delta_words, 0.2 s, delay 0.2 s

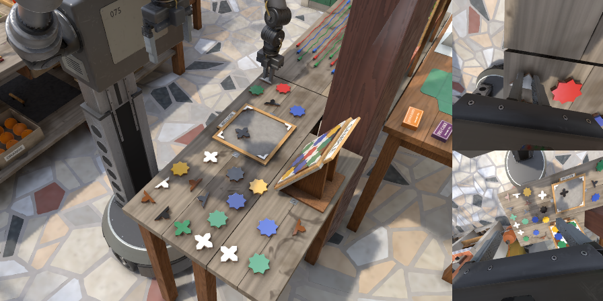R -138 547 830, 0 100 0, 63 0 78, 110. L 185 1059 1371, -1 100 0, 78 0 -63, 18. Base. Camera 1879, 0 75 66, 100 0 0

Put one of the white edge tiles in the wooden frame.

R right 0 L left 1 up 14 near 3 close 10
